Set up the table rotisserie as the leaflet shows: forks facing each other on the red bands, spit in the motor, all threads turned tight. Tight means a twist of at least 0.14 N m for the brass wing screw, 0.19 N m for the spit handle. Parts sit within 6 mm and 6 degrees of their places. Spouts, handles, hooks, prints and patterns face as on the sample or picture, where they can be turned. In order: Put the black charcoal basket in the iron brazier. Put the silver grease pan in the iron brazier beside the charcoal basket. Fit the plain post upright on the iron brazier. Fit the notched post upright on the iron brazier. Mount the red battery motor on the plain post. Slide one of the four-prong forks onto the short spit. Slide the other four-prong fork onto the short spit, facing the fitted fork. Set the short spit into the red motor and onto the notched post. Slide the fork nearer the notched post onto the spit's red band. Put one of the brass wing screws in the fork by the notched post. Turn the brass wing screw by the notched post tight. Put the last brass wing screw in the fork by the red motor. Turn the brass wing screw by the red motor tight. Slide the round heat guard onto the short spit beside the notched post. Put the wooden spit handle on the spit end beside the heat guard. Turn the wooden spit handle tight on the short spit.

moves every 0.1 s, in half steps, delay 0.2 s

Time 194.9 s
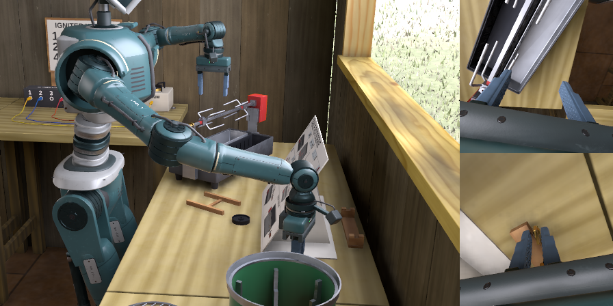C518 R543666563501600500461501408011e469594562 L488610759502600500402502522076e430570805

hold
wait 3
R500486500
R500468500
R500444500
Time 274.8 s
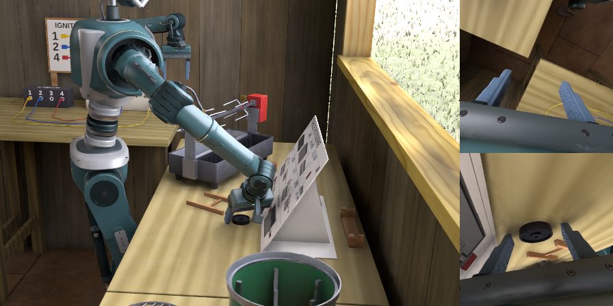C518 R512672638479581555407501464073e467580595 L451610825502600500401502487076e380570848

R500500500500500500460
R500500500500500500490
R500500500500500500490
R500500500500500500490
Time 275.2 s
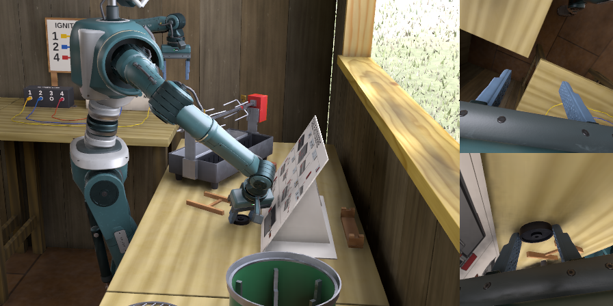C518 R512672638479581555407501464050e467580595 L451610825502600500401502487076e380570848

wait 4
R500482500
R498464502502500500500
R486450514512500494500
R471448527522502489500
R461454535530502485500
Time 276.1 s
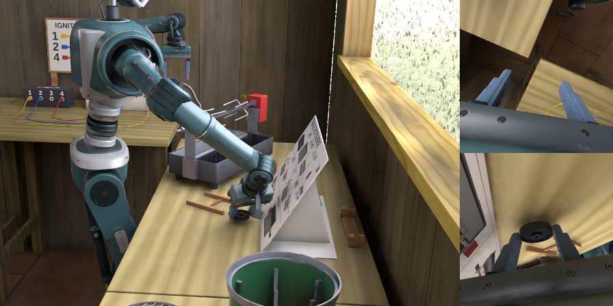C518 R512667638480580556407502464050e465578594 L451610825502600500401502487076e380570848

R459462537534502483500
R459466539534504483500
R457468539532504483500e466480489
R457466537532502483500e468488489
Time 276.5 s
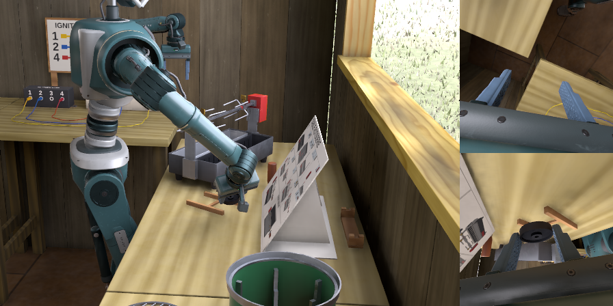C518 R505658645488570571407518467050e457570590 L451610825502600500401502487076e380570848

R457466537534502483500
R457466537534502483500
R457468537534502483500
R457464537534502483500
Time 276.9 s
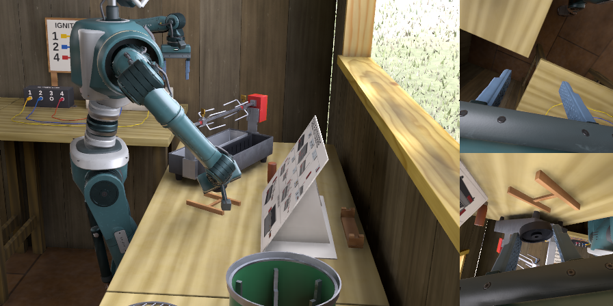C518 R494651654499549587411539477050e450567588 L451610825502600500401502487076e380570848

R457464535534502483500
R455464535532504481500
R455464535532504481500
R455464533534502483500
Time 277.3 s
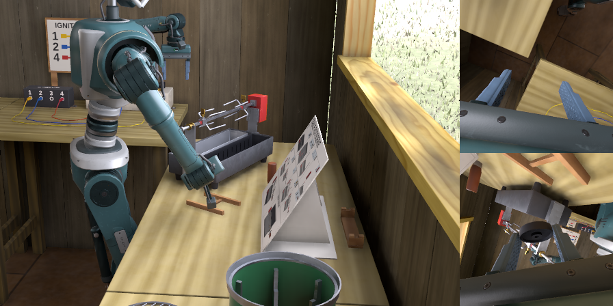C518 R485644661506526596416554491050e448566588 L451610825502600500401502487076e380570848

R455464533534502483500
R455466533532502483500
R453464533532502483500
R453464533534502483500
